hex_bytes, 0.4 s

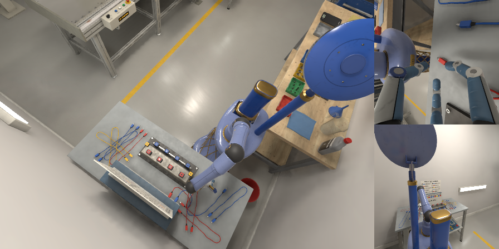R 271 1229 120, 66 69 30, -64 72 -27, 40, tips 0 -28 147, 25 14 147, -24 14 146. Base. Camera 1315, 7 92 38, 100 -7 0

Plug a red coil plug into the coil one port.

8188F09A08736CF6BAB68800800800800800800800800800800800800
